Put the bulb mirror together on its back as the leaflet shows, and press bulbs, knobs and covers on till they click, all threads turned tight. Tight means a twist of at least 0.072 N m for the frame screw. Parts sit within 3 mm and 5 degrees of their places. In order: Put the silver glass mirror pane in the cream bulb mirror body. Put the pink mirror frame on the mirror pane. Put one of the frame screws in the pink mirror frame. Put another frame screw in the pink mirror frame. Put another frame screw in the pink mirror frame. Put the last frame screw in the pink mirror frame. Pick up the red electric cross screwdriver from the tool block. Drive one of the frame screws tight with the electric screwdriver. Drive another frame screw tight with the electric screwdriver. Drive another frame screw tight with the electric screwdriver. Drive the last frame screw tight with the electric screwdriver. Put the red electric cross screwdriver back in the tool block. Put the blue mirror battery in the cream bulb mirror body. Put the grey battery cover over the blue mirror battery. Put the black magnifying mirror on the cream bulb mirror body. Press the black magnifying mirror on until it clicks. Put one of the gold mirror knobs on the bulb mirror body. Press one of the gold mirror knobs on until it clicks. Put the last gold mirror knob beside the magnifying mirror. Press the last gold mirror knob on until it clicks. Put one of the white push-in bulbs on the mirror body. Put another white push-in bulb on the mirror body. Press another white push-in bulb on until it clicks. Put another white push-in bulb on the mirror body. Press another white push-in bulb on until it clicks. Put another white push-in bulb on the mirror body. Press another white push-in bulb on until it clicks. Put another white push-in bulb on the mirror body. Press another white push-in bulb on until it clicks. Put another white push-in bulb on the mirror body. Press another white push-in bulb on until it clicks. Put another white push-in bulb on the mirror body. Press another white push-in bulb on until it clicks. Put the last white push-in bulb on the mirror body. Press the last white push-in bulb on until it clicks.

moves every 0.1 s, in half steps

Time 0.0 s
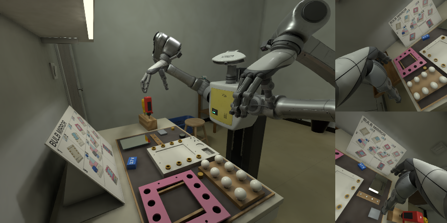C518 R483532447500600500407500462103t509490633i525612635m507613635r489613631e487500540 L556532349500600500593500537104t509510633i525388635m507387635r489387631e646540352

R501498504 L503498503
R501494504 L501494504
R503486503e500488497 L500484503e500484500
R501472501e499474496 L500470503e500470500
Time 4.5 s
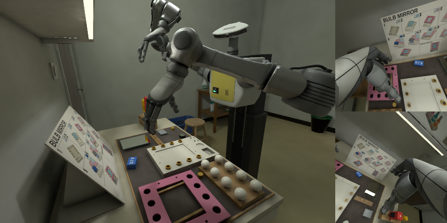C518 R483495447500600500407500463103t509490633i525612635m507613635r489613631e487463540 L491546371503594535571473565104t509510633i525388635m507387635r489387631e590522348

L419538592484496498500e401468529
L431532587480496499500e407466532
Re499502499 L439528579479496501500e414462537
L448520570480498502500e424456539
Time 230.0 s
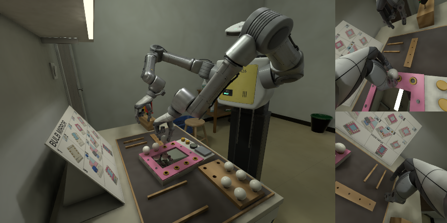C518 R460579459500600500410500456025t514522634i516579635m507547580r489543571e480481543 L491588417500600500595500468015t515471634i517428635m507451568r489453561e574482376

Lt502482495
L503498497t501483496i501517495
Lt502484496
Lt501485496i501516495
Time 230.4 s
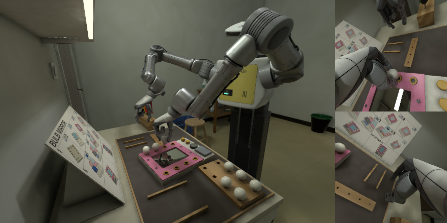C518 R460579459500600500410500456025t514522634i516579635m507547580r489543571e480481543 L491588417500600500595500468016t515472634i516428635m507451568r489453561e574482376

Lt502485496i502515496
Lt501486496i502514496
L503500500t501486497
L504504499t501486497i502513497
L504510499t502484496i503515496
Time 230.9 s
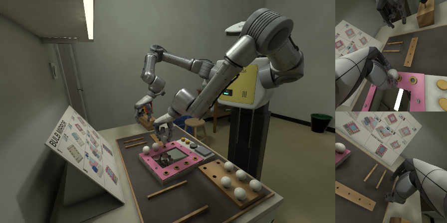C518 R460579459500600500410500456025t514522634i516579635m507547580r489543571e480481543 L491589417500600500595500468016t515472634i516428635m507451568r489453561e574482376

L504510499t502484496
L503510500t502485496i502514496
L503510500t501485496
L503510500t501485496
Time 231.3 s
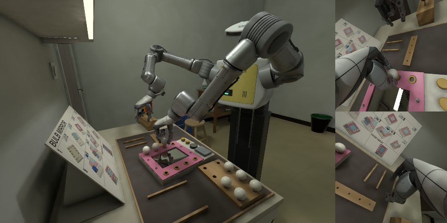C518 R460579459500600500410500456025t514522634i516579635m507547580r489543571e480481543 L491592417500600500595500468016t515472634i517428635m507451568r489453561e574485375

L503508500t502484496i502515496
L503504500t502484496
Lt502484496
Lt502485496
Lt502485496
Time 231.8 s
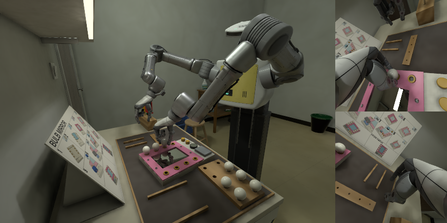C518 R460579459500600500410500456025t514522634i516579635m507547580r489543571e480481543 L491593417500600500595500468016t515472634i516428635m507451568r489453561e574486375

Lt501489498i501510498
Lt500497499i500503499
Lt500501500i500499500
hold
Li500499500
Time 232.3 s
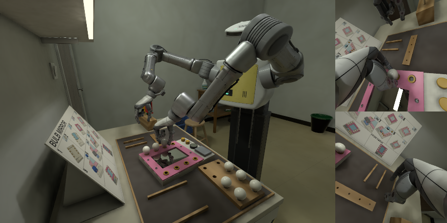C518 R460579459500600500410500456025t514522634i516579635m507547580r489543571e480481543 L491593417500600500595500468018t515473634i516426635m507451568r489453561e574486375

Lt500501500
Lt499502500i500498500
hold
hold
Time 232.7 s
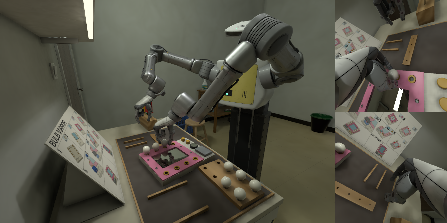C518 R460579459500600500410500456025t514522634i516579635m507547580r489543571e480481543 L491593417500600500595500468021t514475634i516424635m507451568r489453561e574486375

Li500499500m500501504r500502503
L503492500m500502508r500503507
L503468500m500502508r500503507
L500448503501500501500m500500506r500501506
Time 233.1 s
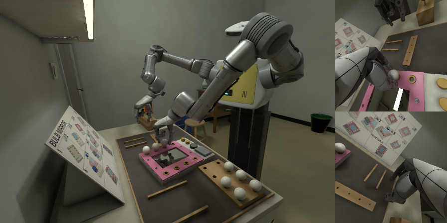C518 R460579459500600500410500456025t514522634i516579635m507547580r489543571e480481543 L491591417500600500595500468021t514476634i516423636m507453575r489456567e574484375

L481458512504500510500m500500505r500500504
L465484519505500517500m500500502r500500503
L474506510504500513500m500500502
L491516503
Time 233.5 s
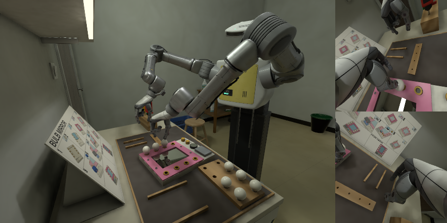C518 R460579459500600500410500456025t514522634i516579635m507547580r489543571e480481543 L486586419493600502594508468021t514476634i516423636m507453579r489457571e575487373

L500520500
L503526500
L501526499
Lt500499501
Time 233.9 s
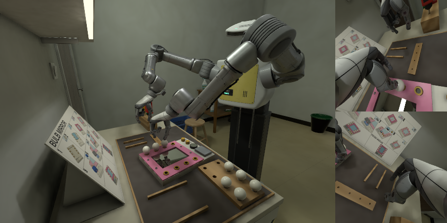C518 R461579459500600500410500456025t514522634i516579635m507547580r489543571e480481543 L486586419493600502594508468022t514476634i516423636m507453579r489457571e574487373

Lt500499501
hold
L501520499t500500501i500498500
L501498499t500501501
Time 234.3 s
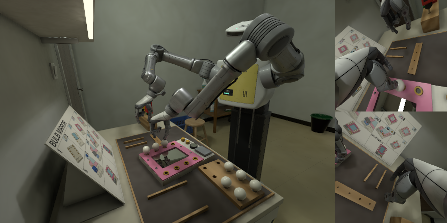C518 R460579459500600500410500456025t514522634i516579635m507547580r489543571e480481543 L485586419493600502595507468022t514476634i516423636m507453579r489457571e574487374

L507478496e513494488
L525474485e529490473
L552482471e544494459
L579494453e560498447
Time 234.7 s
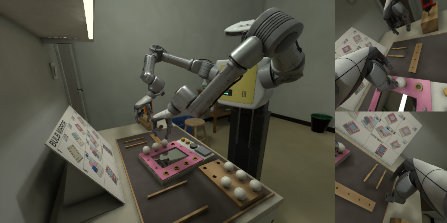C518 R460579459500600500410500456025t514522634i516579635m507547580r489543571e480481543 L490583416492600502594508468024t514477635i516421636m507453580r489457571e580484370

L595500441500500497500e573494443
L598500435e578490446
L598500438500502494500t500500499e579490453
L600500437e586484458
